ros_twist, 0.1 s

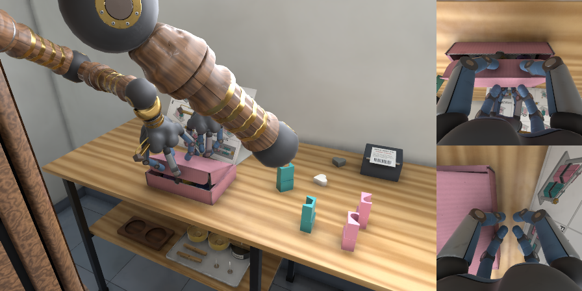R 617 -21 855, -1 13 -99, 71 -69 -10, 29, tips 0 -25 179, 24 0 179, 0 24 179, -19 2 177. L 438 -22 911, 36 1 -93, -67 70 -25, 69, tips 0 45 179, 46 2 180, 0 -44 179, -43 0 179. Base. Camera -242 -589 1425, 76 44 -47, 48 -87 -4

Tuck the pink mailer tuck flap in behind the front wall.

right_twist: {linear: {x: 0.000, y: 0.000, z: 0.000}, angular: {x: 0.00, y: 0.00, z: 0.00}}
right_gripper: {position: 0.029}
right_thumb: {thumb_x: 0.000, thumb_y: 0.000, thumb_z: 0.000}
right_index: {index_x: 0.000, index_y: 0.000, index_z: 0.000}
right_middle: {middle_x: 0.000, middle_y: 0.000, middle_z: 0.000}
right_ring: {ring_x: -0.010, ring_y: -0.002, ring_z: 0.000}
left_twist: {linear: {x: 0.026, y: 0.004, z: -0.011}, angular: {x: 0.03, y: 0.08, z: -0.01}}
left_gripper: {position: 0.068}
left_thumb: {thumb_x: 0.000, thumb_y: 0.000, thumb_z: 0.000}
left_index: {index_x: -0.016, index_y: -0.012, index_z: -0.003}
left_middle: {middle_x: 0.000, middle_y: 0.000, middle_z: 0.000}
left_ring: {ring_x: 0.000, ring_y: 0.000, ring_z: 0.000}
cmd_vel: {linear: {x: 0.000, y: 0.000}, angular: {z: 0.00}}
